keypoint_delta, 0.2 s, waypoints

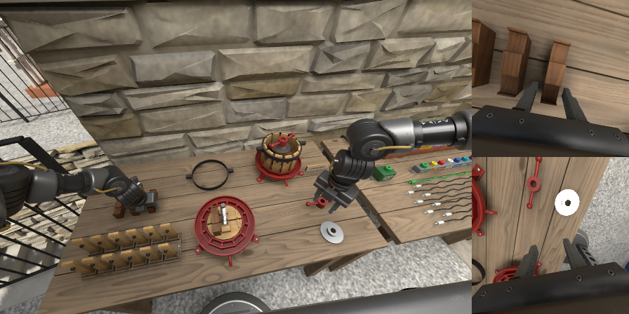R 306 564 308, -1 100 -1, 65 0 -76, 50. L -386 741 393, -5 97 25, 98 0 18, 48. Base. Camera 775, 0 73 69, 100 0 0

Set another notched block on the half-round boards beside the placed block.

R500500500 L500500500468500494533500506 B500500500
